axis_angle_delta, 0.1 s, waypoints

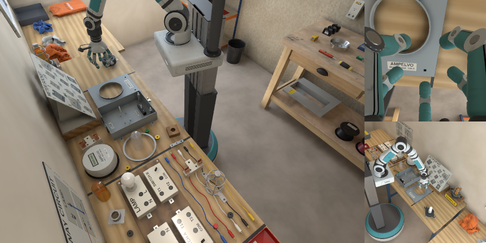R 492 -201 1077, 10 2 -99, -57 -82 -7, 67, tips 0 -42 147, 40 -13 146, 24 33 147, -25 33 147, -39 -13 147. Base. Camera 414 1011 1889, -22 -58 -78, -94 35 0

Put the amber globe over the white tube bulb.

position: 1.7 11.9 -0.5; rotation: -0.10 -0.08 0.99 38.1; gripper: 6.7; thumb: 0.0 0.0 0.0; index: -0.1 0.0 0.0; middle: 0.0 0.0 0.0; ring: 0.1 -0.1 0.0; little: 0.1 0.0 0.0
base: 0.0 0.1 0.0
